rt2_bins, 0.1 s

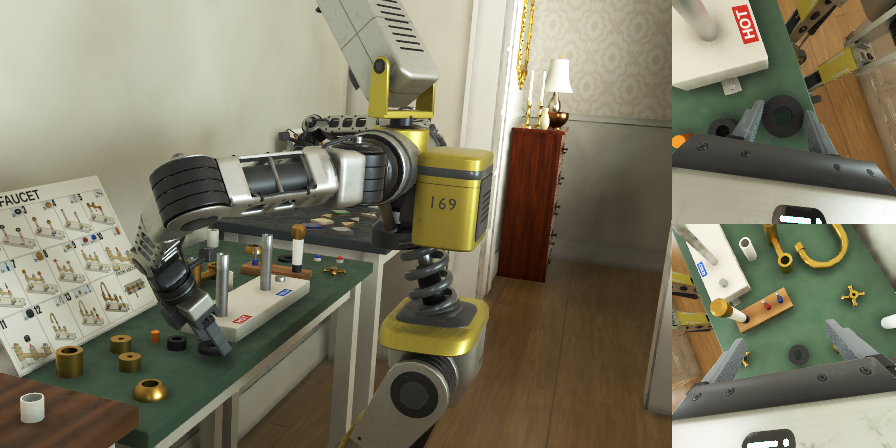R 452 -437 186, 15 54 -83, 96 -26 0, 110. L 294 209 29, -28 -48 -83, -87 50 0, 55. Base. Camera -290 1269 502, 32 -92 -20, -94 -34 6

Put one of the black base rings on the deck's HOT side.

0 128 128 128 128 128 128 0 129 127 146 128 128 128 150 128 128 128
